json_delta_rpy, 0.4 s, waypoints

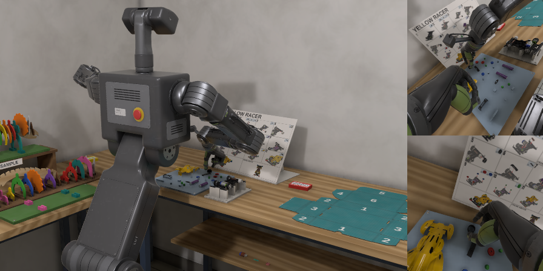R 518 67 30, 6 34 -94, 98 -18 0, 17, tips 15 24 124, 15 69 126, 6 43 74, -10 40 66, -21 39 59. L 343 154 114, -12 -22 -97, -87 49 0, 0, tips 17 -39 106, 19 -51 108, 6 -44 68, -10 -41 61, -21 -40 55. Base. Camera -1182 -1092 664, 80 56 -23, 57 -82 0

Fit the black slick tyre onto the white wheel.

{"right": {"position": {"x": 0.0, "y": -0.3, "z": -16.9}, "thumb": {"thumb_x": 0.0, "thumb_y": -0.3, "thumb_z": 0.0}, "index": {"index_x": -0.1, "index_y": 0.1, "index_z": 0.0}, "middle": {"middle_x": -0.2, "middle_y": 0.7, "middle_z": -0.6}, "ring": {"ring_x": 0.0, "ring_y": 0.0, "ring_z": 0.1}, "little": {"little_x": 0.2, "little_y": 0.0, "little_z": -0.2}}, "left": {"thumb": {"thumb_x": 0.1, "thumb_y": -1.4, "thumb_z": -0.8}, "index": {"index_x": 0.3, "index_y": 1.4, "index_z": -0.8}, "middle": {"middle_x": -0.1, "middle_y": 0.1, "middle_z": 0.1}, "ring": {"ring_x": -0.1, "ring_y": 0.2, "ring_z": 0.0}, "little": {"little_x": 0.3, "little_y": 0.5, "little_z": 0.3}}, "base": {"forward": -0.1, "left": 0.0, "turn_left": 0.0}}
